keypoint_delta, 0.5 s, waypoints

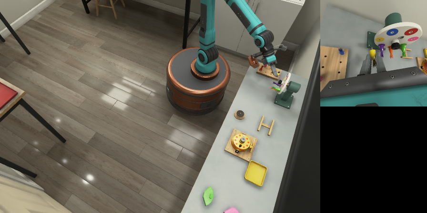R 670 1030 861, 42 69 -58, -26 -52 -81, 14. Base. Camera 1952, -3 85 52, 100 3 0

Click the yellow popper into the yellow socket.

R505500475504485485504504508
